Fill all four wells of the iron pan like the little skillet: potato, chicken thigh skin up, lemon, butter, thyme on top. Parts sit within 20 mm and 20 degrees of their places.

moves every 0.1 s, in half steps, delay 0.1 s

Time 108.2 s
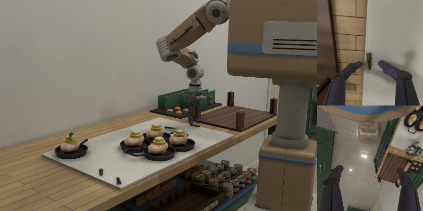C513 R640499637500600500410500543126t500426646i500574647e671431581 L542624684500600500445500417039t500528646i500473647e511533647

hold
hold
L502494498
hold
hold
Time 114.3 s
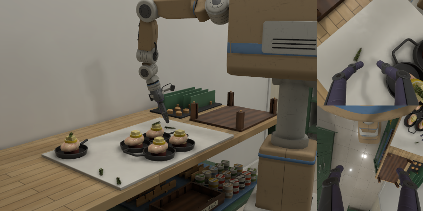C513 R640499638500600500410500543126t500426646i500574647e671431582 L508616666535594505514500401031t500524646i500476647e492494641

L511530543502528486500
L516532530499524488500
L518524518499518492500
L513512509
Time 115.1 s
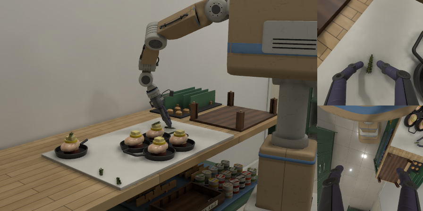C513 R640499637500600500410500543126t500426646i500574647e671431582 L512624675546589497493500400031t500524646i500476647e498520641

hold
hold
hold
L503496494
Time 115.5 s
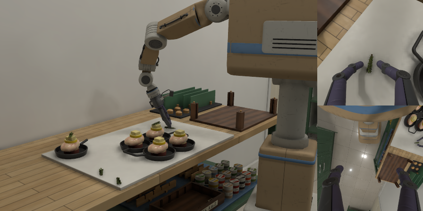C513 R641499638500600500410500543126t500426646i500574647e671431582 L512624676545589497493500400031t500524646i500476647e498520641

hold
hold
hold
L501506494t500495500i500506500
L503516494
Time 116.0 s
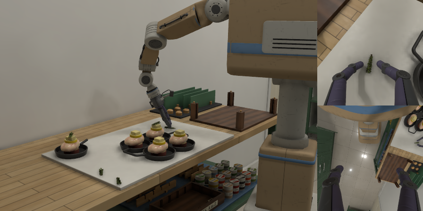C513 R640499638500600500410500543126t500426646i500574647e671431582 L512625675545589497493500400030t500523646i500477647e498521641

L504512496t500495500
L504502496500500500500t500495500i500506500
Lt500495500i500505500
Lt500495500i500505500
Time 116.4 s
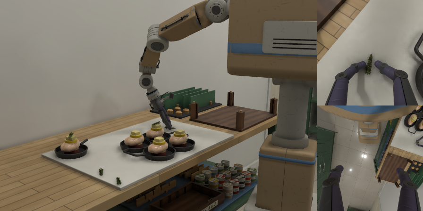C513 R641499637500600500410500543126t500426646i500574647e671431582 L512626675546589497493500400019t500518646i500483647e499523641

L502500496t500495500i500506500
Lt500495500i500505500
Lt500497500i500506500
L499498494500502500500t500497499i500505498
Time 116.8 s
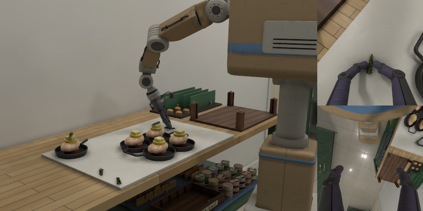C513 R641499637500600500410500543126t500426646i500574647e671431582 L512626675546589497493500400011t500515647i500487647e500523642

L489490489500510500500t500496498i500505497
L475478479500522500500t500494498i500507497
L456470465500542500500
L438466451500558500500
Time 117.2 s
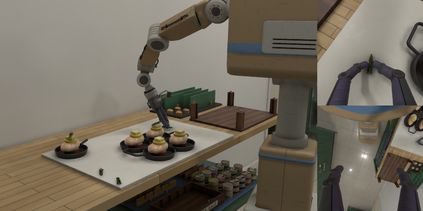C513 R640499638500600500410500543126t500426646i500574647e671431582 L507624671545589489477499403010t500514646i500488647e501522645

L427460442502574502500
L426458430502584502500
L428460416500590500500
L435462405498592500500
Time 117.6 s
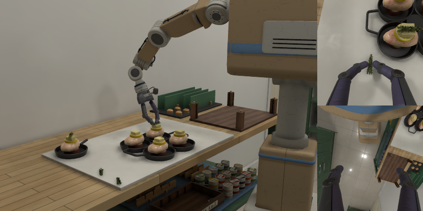C513 R641499638500600500410500543126t500426646i500574647e671431582 L491616658532589468428501430009t500514647i500488647e502516649

L446462398498592502500
L458462394498592502500
L467462389498594500500
L475466390498590500500
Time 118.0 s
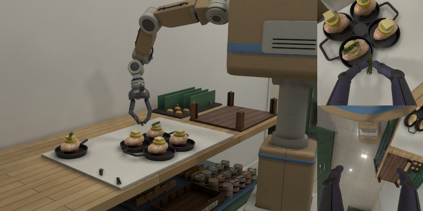C513 R640499637500600500410500543126t500426646i500574647e671431582 L480609636505589455401500490009t500514647i500488647e492500640

L486470393500584500500
L494476398500576500500
L500488409500562500500
L504504429498548500500
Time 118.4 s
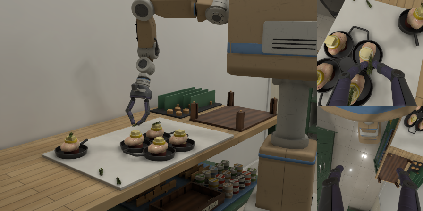C513 R641499637500600500410500543126t500426646i500574647e671431582 L477605618482589458408500539009t500514647i500488647e487491631

L503512457500528500500
L502516482500512500500
L501512494
L502506498
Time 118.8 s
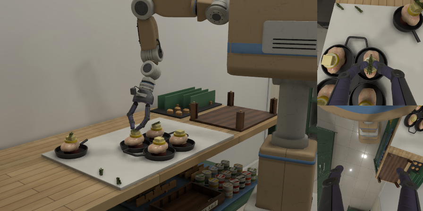C513 R640499638500600500410500543126t500426646i500574647e671431582 L477608611475589462416500555009t500514647i500488647e487491631

hold
hold
hold
hold
hold
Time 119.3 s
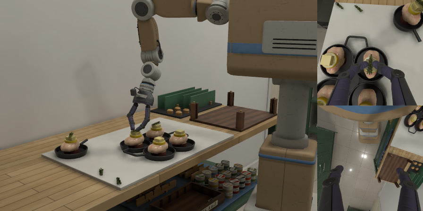C513 R640499638500600500410500543126t500426646i500574647e671431582 L477609611475589462416500555009t500514647i500488647e488492631

hold
L502500498
L500500500
hold
hold
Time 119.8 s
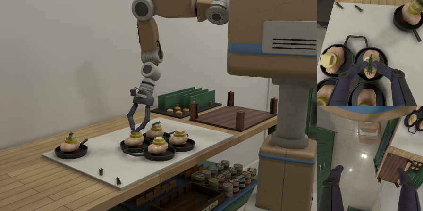C513 R641499638500600500410500543126t500426646i500574647e671431582 L477609611475589461416500555009t500514647i500488647e488492632

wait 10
Lt500497499i500503499
L502496496t500501500i500501500
L502494496t500502500i500498500
L502492496t500504500i500496500
L499482490500498500500t500510499i500489499
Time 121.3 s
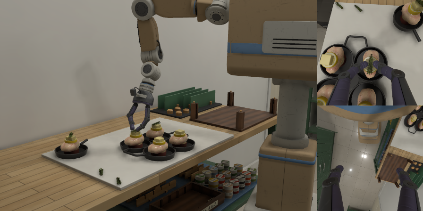C513 R640499638500600500410500543126t500426646i500574647e671431582 L477609611475589462416500555012t500515647i500487647e488492631

L494474481500496500500
L483478458500490500500t500506500i500493500
L474490433500484500500t500501500e493486477
L464504416500480500500e497500490
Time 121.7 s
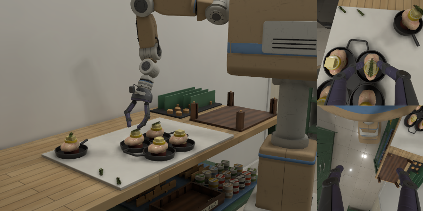C513 R641499638500600500410500543126t500426646i500574647e671431582 L475605605477589460414500550031t500525646i500477646e486487627

L461516408502478500500e504518514
L459520404502478500500e507540529
L461522406500478500500e510562531
L461524408500478500500e513582523
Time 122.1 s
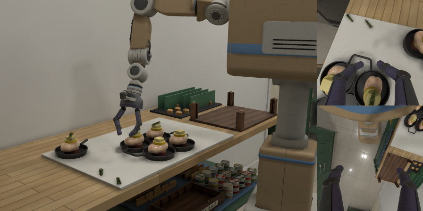C513 R640499637500600500410500543126t500426646i500574647e671431582 L467609586483589457407500536031t500524646i500477647e488494632

L459526404502478500500e510598501
L461526404502478500500e507598473
L462526402502478500500e501590441
L465528407502480500500e499578420
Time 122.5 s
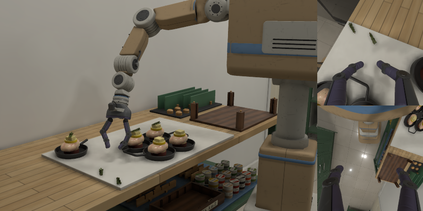C513 R640499638500600500410500543126t500426646i500574647e671431582 L458615567491589455402501521031t500524646i500477647e489514627

L464526412500480502500e499564403
L472526429500484502500
L480526450500490502500
L489518475
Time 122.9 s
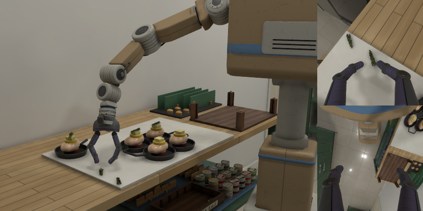C513 R640499637500600500410500543126t500426646i500574647e671432582 L452622551497589454400501508031t500524646i500477647e490525609

L495510493
L500502500
hold
hold
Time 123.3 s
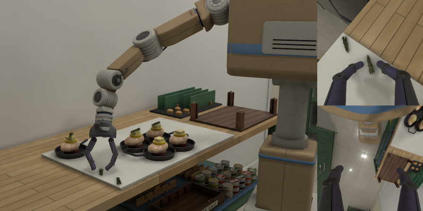C513 R640499637500600500410500543126t500426646i500574647e671432582 L451624549497589454400500507031t500524646i500477647e490527606

hold
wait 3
L502496502
hold
hold
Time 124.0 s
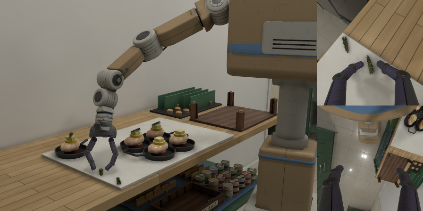C513 R640499637500600500410500543126t500426646i500574647e671432582 L451624549497589454400500507031t500524646i500477647e490526606

hold
L502508500t500495500i500505500
L502516500
L504512500t500495500i500505500
L502502500t500495500i500505500
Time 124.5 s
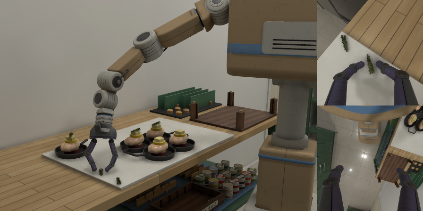C513 R640499637500600500410500543126t500426646i500574647e671432582 L451626549497589454400500507023t500520646i500480647e491528604

Lt500495500i500505500
Lt500495500i500505500
L504500500502498500500t500495500i500505500
Lt500495500i500505500
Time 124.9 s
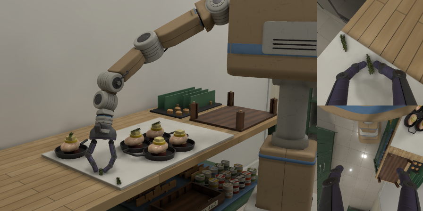C513 R640499637500600500410500543126t500426646i500574647e671432582 L451626549497589454400500507014t500515646i500485647e491528604

Lt500499499i500502499
L506500501500502500500t500497498i500505497
L515490508500506500500
L526476519500510500500t500496499i500505498
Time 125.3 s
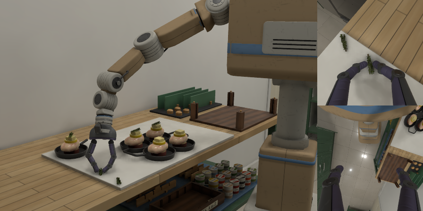C513 R640499637500600500410500543126t500426646i500574647e671432582 L451626550496589454400500508011t500514646i500486646e491527607

L544464535500518500500i500505499
L566460553500528500500
L582458561500534500500
L592456564498536498500
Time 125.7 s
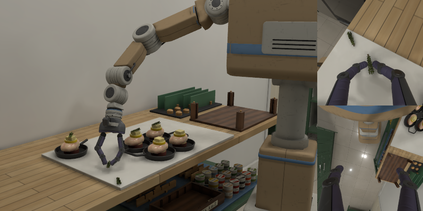C513 R640499637500600500410500543126t500426646i500574647e671432582 L461620559489589456403499523010t500513646i500486646e489516626

L594458566498536498500
L594460566500538498500
L594460568500538498500
L590464564498536498500
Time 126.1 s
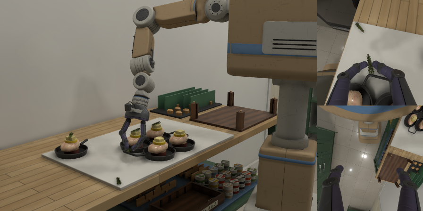C513 R641499638500600500410500543126t500426646i500574647e671432582 L479611573478589460413500548010t500513646i500486647e489501633

L588468562498536500500
L579474557500534500500
L566488549500528500500
L553504538500520500500
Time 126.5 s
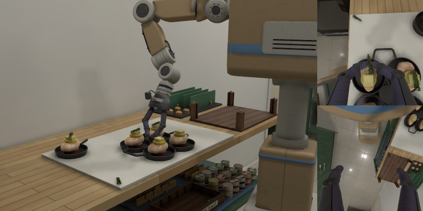C513 R641499638500600500410500543126t500426646i500574647e671432582 L496605587469589467428500569010t500513646i500486647e489500635

L531516521502512500500
L513518507
L502512498
L502506496
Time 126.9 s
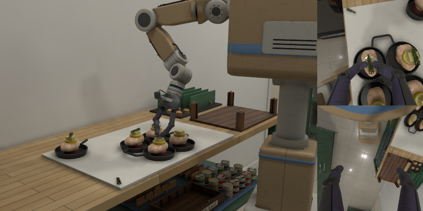C513 R640499638500600500410500543126t500426646i500574647e671432582 L501608591467589470433500574010t500513646i500486647e491505636

L502502496
hold
hold
hold
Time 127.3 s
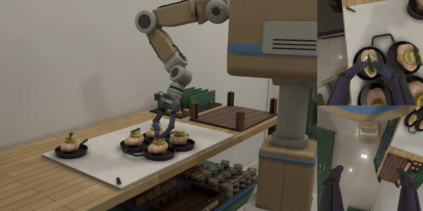C513 R641499638500600500410500543126t500426646i500574647e671432582 L501609591467589470433500574010t500513646i500487647e491506636

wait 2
L502498498t500498499i500503499
L502496498t500501500i500501500
L502494498t500502500i500498500
L500492496t500504500i500495500
L497482490500496500500t500509500i500491500
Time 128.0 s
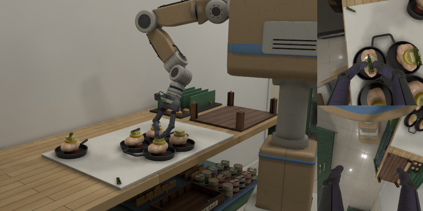C513 R640499638500600500410500543126t500426646i500574647e671432582 L501608591467589470433500574013t500515646i500486647e491505636

L492474481500492500500t500508500
L481478460500480500500t500505500i500495500
L467492437500468500500
L455506423500460500500
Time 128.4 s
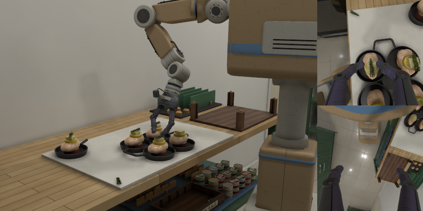C513 R641499638500600500410500543126t500426646i500574647e671432582 L498605585469589466426500567029t500523646i500478647e489499635

L448514417500458500500
L446520414500454500500
L448524413502454500500
L449524411502454500500
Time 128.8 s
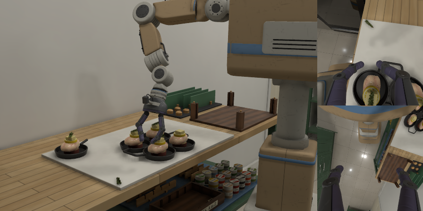C513 R640499637500600500410500543126t500426646i500574647e671432582 L489608570479589458411500545029t500523646i500477647e489502633

L447526409502454500500
L448526411502454500500
L448528411500456500500
L450528415500458500500
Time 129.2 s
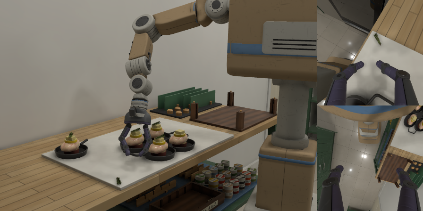C513 R640499637500600500410500543126t500426646i500574647e671432582 L477615549496589454400500509029t500523646i500477647e489519621

L455530421502460500500
L465530438502468502500
L475528457500478502500
L486520480
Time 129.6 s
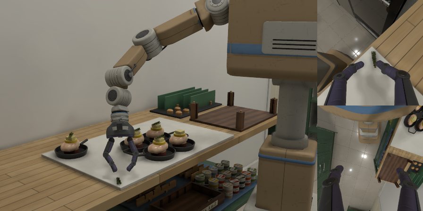C513 R640499637500600500410500543126t500426646i500574647e671432582 L469621534509589455402501483029t500523646i500477647e491528600

L493510495500498502500
hold
hold
hold
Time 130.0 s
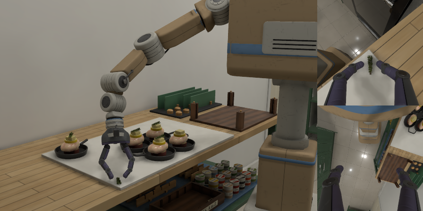C513 R640499637500600500410500543126t500426646i500574647e671432582 L467624533510589455402500480029t500523646i500477647e492529597

hold
L500508500t500495500i500505500
L500516502
L502512500t500495500i500505500
